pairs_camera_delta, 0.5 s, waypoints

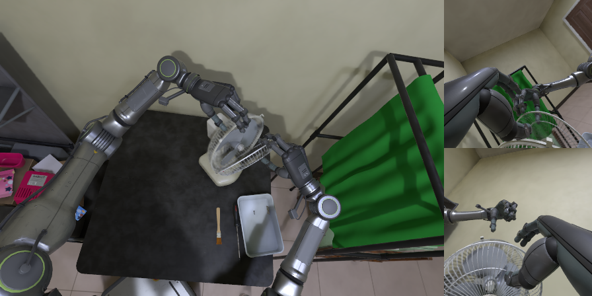R 142 10 781, -63 -38 68, -14 -80 -58, 68, tips 18 13 148, 28 99 149, 8 98 149, -12 48 78, -25 47 71. L 32 -66 720, 53 69 49, -66 -3 75, 69, tips 17 -12 148, 28 -99 150, 7 -99 149, -12 -48 79, -25 -46 71. Camera 1097, 12 -45 -88

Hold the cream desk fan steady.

R: position x=+0 y=+0 z=+0 grip=+1 thumb thumb_x=+0 thumb_y=+0 thumb_z=+0 index index_x=+0 index_y=+1 index_z=+0 middle middle_x=+0 middle_y=+0 middle_z=+0 ring ring_x=+0 ring_y=+0 ring_z=+0 little little_x=+0 little_y=+0 little_z=+0 | L: position x=-38 y=-49 z=+30 rotation rx=-12.7 ry=-13.1 rz=-16.6 grip=+1 thumb thumb_x=+0 thumb_y=+0 thumb_z=+0 index index_x=+0 index_y=+0 index_z=+0 middle middle_x=+0 middle_y=+0 middle_z=+0 ring ring_x=+0 ring_y=+0 ring_z=-1 little little_x=+0 little_y=+0 little_z=+0
